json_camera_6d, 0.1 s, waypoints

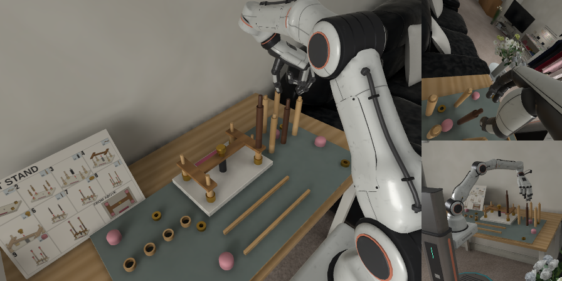R 293 -194 957, 9 77 63, 99 1 -14, 48, tips 21 32 177, 34 101 178, 9 101 178, -14 57 94, -30 55 85. Base. Camera 781, -9 -76 -65
{"arm": {"position": [0.293, -0.194, 0.957], "rotation": [0.115, -0.641, 0.759, 0.990, 0.007, -0.143], "gripper": 0.048, "thumb": [0.021, 0.032, 0.177], "index": [0.034, 0.101, 0.178], "middle": [0.009, 0.101, 0.178], "ring": [-0.014, 0.057, 0.094], "little": [-0.030, 0.055, 0.085]}, "base": [0.000, 0.000, 0.000]}

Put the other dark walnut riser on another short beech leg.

{"arm": {"position": [0.296, -0.188, 0.965], "rotation": [0.119, -0.653, 0.748, 0.989, 0.012, -0.147], "gripper": 0.048, "thumb": [0.021, 0.031, 0.177], "index": [0.034, 0.101, 0.178], "middle": [0.009, 0.102, 0.178], "ring": [-0.014, 0.057, 0.093], "little": [-0.030, 0.056, 0.083]}, "base": [0.001, 0.000, 0.000]}
